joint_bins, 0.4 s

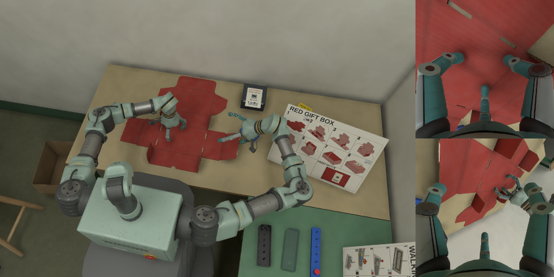R joints 65 57 -65 89 -86 80 96, 528 -236 901, 10 72 -69, 9 68 73, 142, tips 0 -81 147, 71 41 146, -71 41 146. L joints 75 15 -87 76 -136 103 89, 551 54 777, 0 0 -100, 49 87 0, 81, tips 0 46 146, 45 -23 146, -42 -24 146. Torso joints 313. Base. Camera -200 -277 2163, 47 10 -88, 21 -98 0

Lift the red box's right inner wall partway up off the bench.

96 122 140 100 163 123 79 254 128 128 128 128 128 128 128 128 128 128 128 128 128 128 128 128 149 128 128 128 128 128 128 128 128 128 128 128 128 128
